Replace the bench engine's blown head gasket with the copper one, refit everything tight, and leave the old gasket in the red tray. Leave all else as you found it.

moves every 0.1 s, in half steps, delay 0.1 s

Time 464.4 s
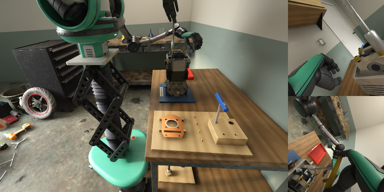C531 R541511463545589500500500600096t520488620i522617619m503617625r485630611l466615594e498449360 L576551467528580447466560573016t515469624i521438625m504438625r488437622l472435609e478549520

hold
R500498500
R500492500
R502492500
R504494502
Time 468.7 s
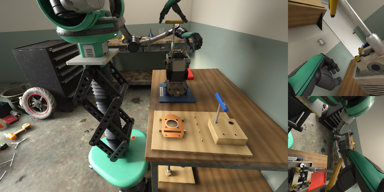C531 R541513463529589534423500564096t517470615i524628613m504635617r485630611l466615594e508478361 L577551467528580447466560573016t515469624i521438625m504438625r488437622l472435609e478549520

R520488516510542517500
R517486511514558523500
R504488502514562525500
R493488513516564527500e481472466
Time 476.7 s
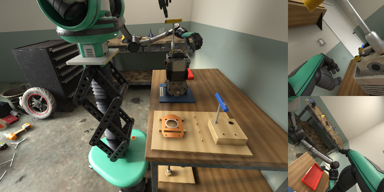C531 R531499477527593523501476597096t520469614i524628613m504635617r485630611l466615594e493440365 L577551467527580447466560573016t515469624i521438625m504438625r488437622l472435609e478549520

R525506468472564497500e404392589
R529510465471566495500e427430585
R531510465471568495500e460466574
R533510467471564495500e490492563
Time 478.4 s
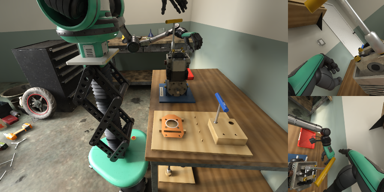C531 R541502464528591469568504573096t528469614i524628613m504635617r485630611l466615594e481426387 L577551467528580447466560573016t515469624i521438625m504438625r488437622l472435609e478549520

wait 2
Rt494506504i499490506
Rt490510505
Rt490508504
Rt493504502
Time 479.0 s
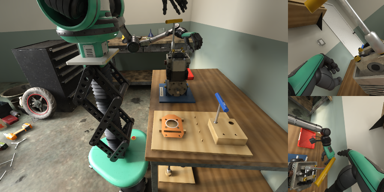C531 R541503464528591469568504573096t519477619i523614620m504635617r485630611l466615594e481426387 L577551467528580447466560573016t515469624i521438625m504438625r488437622l472435609e478549520

hold
hold
hold
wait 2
R498514502498510500500e509508511
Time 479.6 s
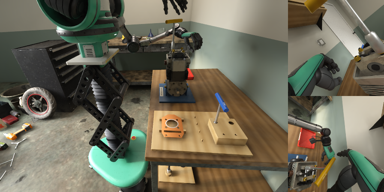C531 R541503464528591469568504573096t516479619i522614621m504635617r485630611l466615594e481426387 L577551467528580447466560573016t515469624i521438625m504438625r488437622l472435609e478549520

R496528504498518500500e518516520
R497538506498518502500e526522518
R500532502500514500500e529522507
R504528496e526520498
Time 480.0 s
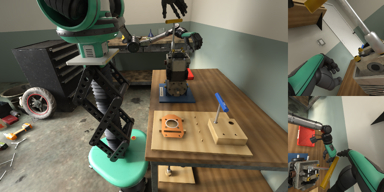C531 R540508465524591466575505566096t516478619i522614621m504635617r485630611l466615594e484429390 L576551468528580447466560573016t515469624i521438625m504438625r488437622l472435609e478549520

R503522492500502500500e521516492
hold
R502504498
R500500500
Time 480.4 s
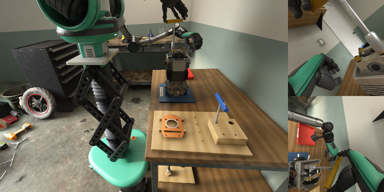C531 R541512464524591465576505565096t516478619i522614621m504635617r485630611l466615594e488432389 L577551467528580447466559573016t515469624i521438625m504438625r488437622l472435609e478549520

hold
hold
hold
Rt500508503m500490505
Rt499522505m500480509
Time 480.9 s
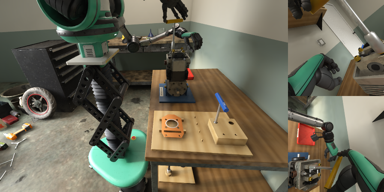C531 R541512464524591465576505565096t516479619i522614621m504634617r485630611l466615594e488432389 L577551467528580447466560573016t515469624i521438625m504438625r488437622l472435609e478549520

Rt499521504m500480508
Rt498512501m500484504
Rt504506501m500479506
Rt502506501
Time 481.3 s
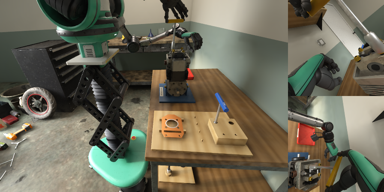C531 R541512464524591465576505565096t516491622i522614621m504622622r485630611l466615594e488432389 L577551468528580447466560573016t515469624i521438625m504438625r488437622l472435609e478549520

Rt504507501m500482505
Rt505509502m502486504
hold
Rt502509502m503488503
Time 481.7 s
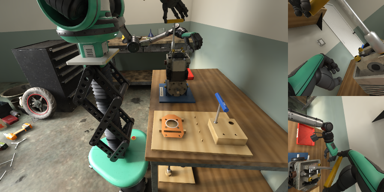C531 R541512464524591465576504565096t523489621i522614621m502618624r485630611l466615594e488432389 L577551468528580447466560573016t515469624i521438625m504438625r488437622l472435609e478549520

hold
hold
R498500498500500500500e506504495
R498498498502500498500e509506489
R498496498e511510487
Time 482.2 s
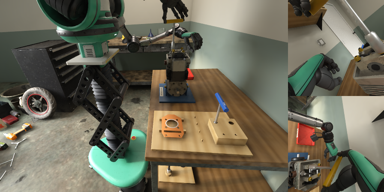C531 R541512464524591465576504565096t525489621i522614621m504617624r485630611l466615594e488432389 L577551468528580447466560573016t515469624i521438625m504438625r488437622l472435609e478549520

R500494498e511510489
R500488500
R500482500
R498476500
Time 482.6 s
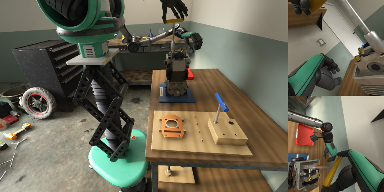C531 R541511463525591466576503565096t526489621i522614621m504617624r485630611l466615594e490434386 L577551467527580447466560573016t515469624i521438625m504438625r488437622l472435609e478549520

R500474498500498500500
R507478489500484500500
R514488479500468500500
R521494470500456500500
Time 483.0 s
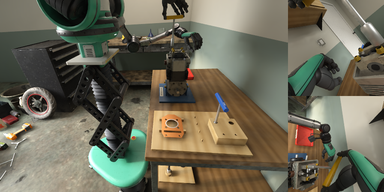C531 R542506462527591468572503570096t526489621i522614621m505617624r485630611l466615594e490434380 L576551468528580447466560573016t515469624i521438625m504438625r488437622l472435609e478549520

R525496466500450500500e513526421
R527496463500448500500e513534421
R525498466500446500500
R525496468500446500500
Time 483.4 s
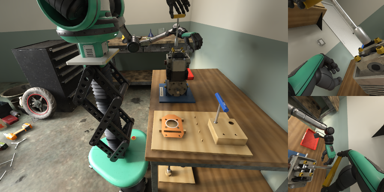C531 R546506457536591477548503588096t526489621i522614621m505617624r485630611l466615594e492439368 L577551467527580447466560573016t515469624i521438625m504438625r488437622l472435609e478549520

R527496465500448500500
R527498463500448500500
R525502466500450500500
R518512476498464500500
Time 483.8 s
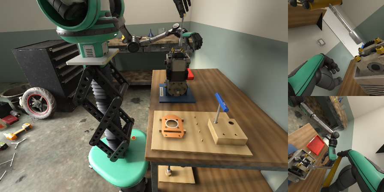C531 R552505451541591492513502599096t526489621i522614621m505617624r485630611l466615594e496451354 L577551468528580447466560573016t515469624i521438625m504438625r488437622l472435609e478549520

R509520489498480500500
R500516498
R498506502
hold
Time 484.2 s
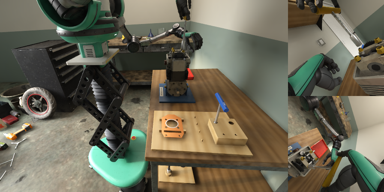C531 R554508448542591499496503600096t526489621i522614621m505617624r485630611l466615594e498459350 L577551467527580447466560573016t515469624i521438625m504438625r488437622l472435609e478549520

R500498500
hold
R500498498502500498500
R502498500502500496500e496494496
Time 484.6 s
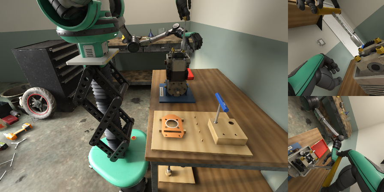C531 R555508448542591499496503600096t526489621i522614621m505617624r485630611l466615594e498459350 L577551467528580447466560573016t515469624i521438625m504438625r488437622l472435609e478549520

R502500500502500496500e496494498
R502504502
R500508500
R500506500
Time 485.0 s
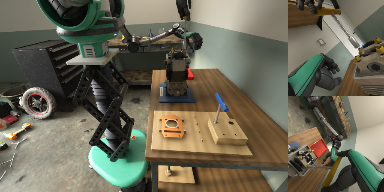C531 R555509448544590500496502600096t526489621i522614621m505617624r485630611l466615594e498459350 L576551467527580447466560573016t515469624i521438625m504438625r488437622l472435609e478549520

hold
R498502500
R498500500
hold
